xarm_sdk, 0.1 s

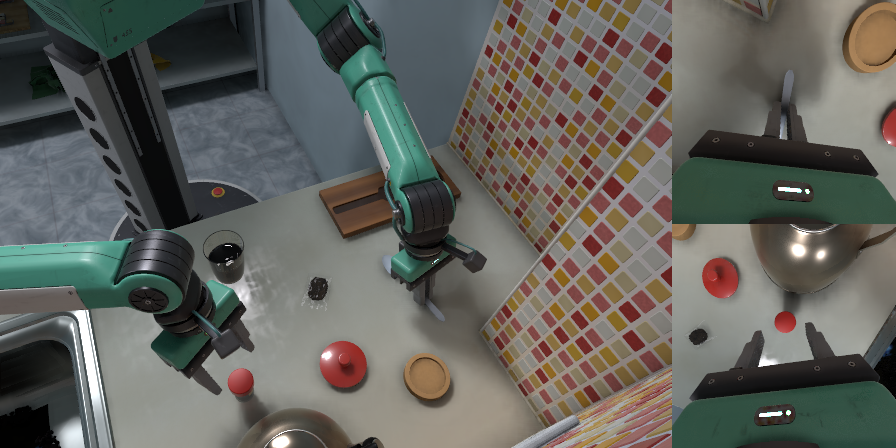R 598 -372 103, 34 2 -94, 3 -100 -1, 62. L 766 -59 14, 27 -8 -96, -30 -95 0, 10. Base. Camera 809 -491 755, -28 51 -81, 83 56 7
right.set_servo_cartesian([597.7, -371.9, 103.5, -179.7, -19.7, 1.8])
right.set_gripper_position(477)
left.set_servo_cartesian([766.2, -58.5, 14.3, -179.9, -16.2, -17.4])
left.set_gripper_position(76)
base.move(0.0, 0.0, 0.0)

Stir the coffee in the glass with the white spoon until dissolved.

right.set_servo_cartesian([597.9, -371.9, 103.3, -179.7, -19.8, 1.8])
left.set_servo_cartesian([766.2, -58.6, 13.9, -179.9, -16.1, -17.3])
left.set_gripper_position(56)
